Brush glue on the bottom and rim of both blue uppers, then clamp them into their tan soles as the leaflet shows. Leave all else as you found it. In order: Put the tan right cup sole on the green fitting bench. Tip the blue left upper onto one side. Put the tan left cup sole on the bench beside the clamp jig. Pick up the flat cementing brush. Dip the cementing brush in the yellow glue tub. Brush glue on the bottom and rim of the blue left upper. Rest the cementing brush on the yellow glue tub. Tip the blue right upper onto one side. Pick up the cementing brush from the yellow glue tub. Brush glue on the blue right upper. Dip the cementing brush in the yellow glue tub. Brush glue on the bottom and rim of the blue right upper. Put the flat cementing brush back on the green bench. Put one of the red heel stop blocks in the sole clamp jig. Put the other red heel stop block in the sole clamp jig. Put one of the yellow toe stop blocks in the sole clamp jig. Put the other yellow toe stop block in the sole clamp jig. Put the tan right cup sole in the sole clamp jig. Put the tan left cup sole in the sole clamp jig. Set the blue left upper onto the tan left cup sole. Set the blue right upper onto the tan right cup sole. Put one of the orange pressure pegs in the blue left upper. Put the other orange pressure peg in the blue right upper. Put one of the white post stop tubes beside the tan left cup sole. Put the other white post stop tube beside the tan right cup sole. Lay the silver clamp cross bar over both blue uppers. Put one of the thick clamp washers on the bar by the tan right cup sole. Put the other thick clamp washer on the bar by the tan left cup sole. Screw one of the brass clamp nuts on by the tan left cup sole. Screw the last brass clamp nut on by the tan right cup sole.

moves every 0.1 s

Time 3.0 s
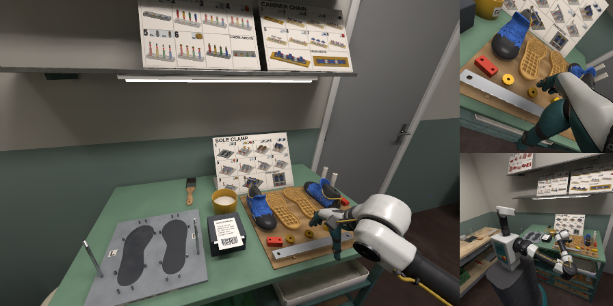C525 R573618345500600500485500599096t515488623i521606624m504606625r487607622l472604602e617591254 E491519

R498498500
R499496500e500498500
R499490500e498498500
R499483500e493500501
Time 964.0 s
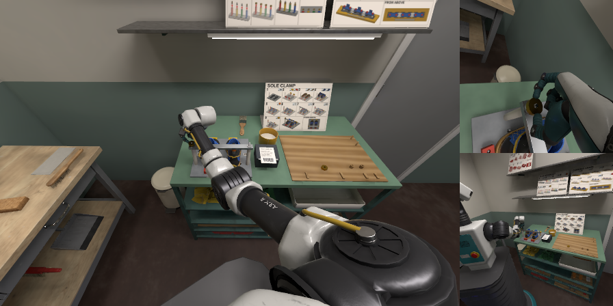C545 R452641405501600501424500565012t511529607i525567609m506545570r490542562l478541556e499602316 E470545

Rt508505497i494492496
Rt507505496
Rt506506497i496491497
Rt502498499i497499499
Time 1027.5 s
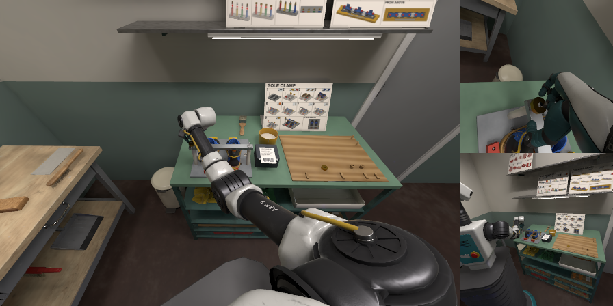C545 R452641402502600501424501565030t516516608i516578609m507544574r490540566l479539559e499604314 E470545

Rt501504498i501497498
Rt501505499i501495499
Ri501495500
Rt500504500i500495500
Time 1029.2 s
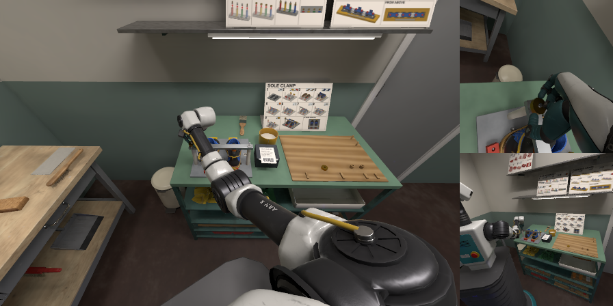C545 R452641402502600501424501565017t517527606i517572608m507544574r490540566l479539559e499603314 E470545

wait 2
Rt500501500
Rt499497500i500499500
Rt500500499i501496499m500500499r500500499l500500499
Rt500503498i501493498m500500497r500500497l500500497
Rt501505498i501493498
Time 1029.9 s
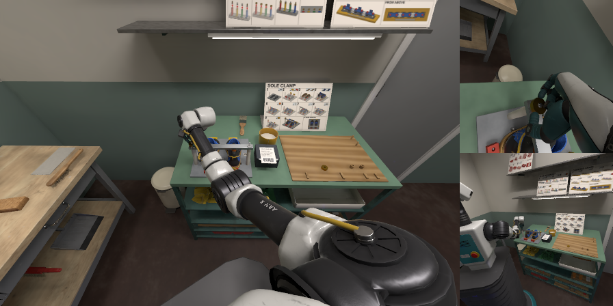C545 R452641402502600501424501565014t517529605i517572607m507544572r490540564l479539557e499603314 E470545

Rm500500497r500500497
Rt500503499i501494498m500500497r500500497l501501498
Rm500500497l501501498
R500498498m500500497r500500497l501501498
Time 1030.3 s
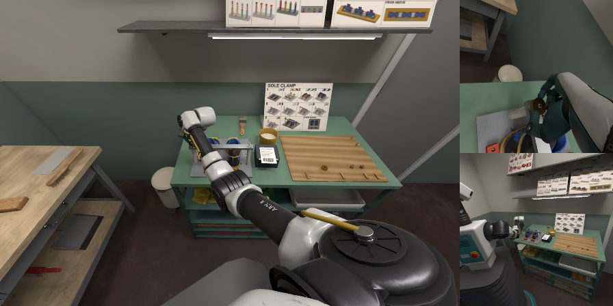C545 R452641402502600501424501565013t517530605i517572607m507544568r490540560l479540555e499603314 E470545

Rt500503499i501493498m500500497l500500498
Rm500500497r500501497l500500498
Rt500504499m500500497l500500498
Ri501493498m500500497
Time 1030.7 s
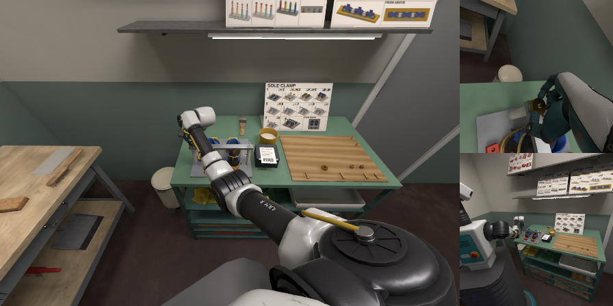C545 R452641402502600501424501565013t517530605i517571607m507544564r491541557l479540552e499603314 E470545

Rm500501498r499501499l500501499
Rr499501499
R500499499l500501499
Rr500501499
hold
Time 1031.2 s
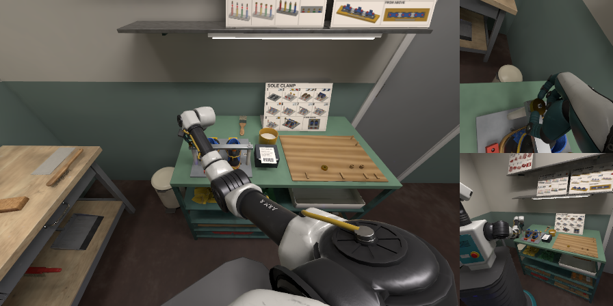C545 R452641403502600501424501565013t517530605i517571608m507545563r490542556l478542551e499603315 E470545

Rr500501499
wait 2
R500499498500504500500
R500498498500513500500
R500498499500521501500
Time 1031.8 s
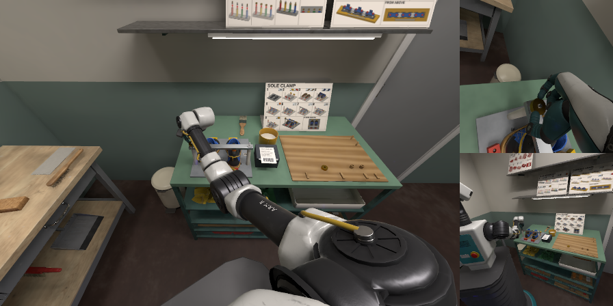C545 R452641403502600500429501571013t516530605i517571608m507545563r490543556l478542551e498604314 E470545

R500498499501523501500
R500498499501521500500
R501498499501516500500
R501498499500511500500t501504499
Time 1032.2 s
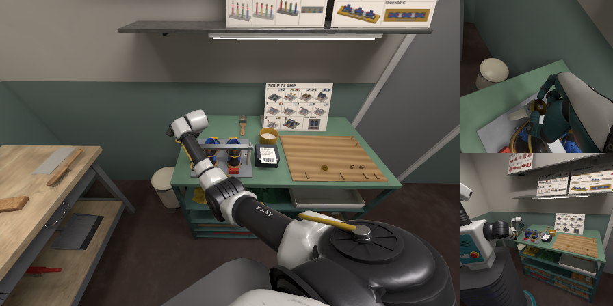C545 R452641403501600500452500588013t517530605i518570608m507545563r490543556l478542551e495606310 E470545

R501498499500509500500
R500498499500508500500
R500498499501508500500
R501498499501508500500t501504498
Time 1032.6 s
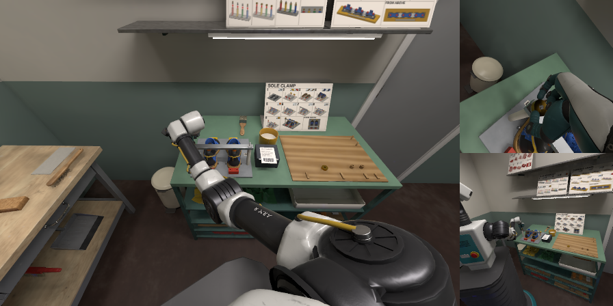C545 R451641402500600500462500593012t517530606i518570607m507545563r490543556l478542551e493605309 E470545

R500498499500509499500
R500498499500509499500
R500497499500508500500
R500497499500508500500t501505498i500494498
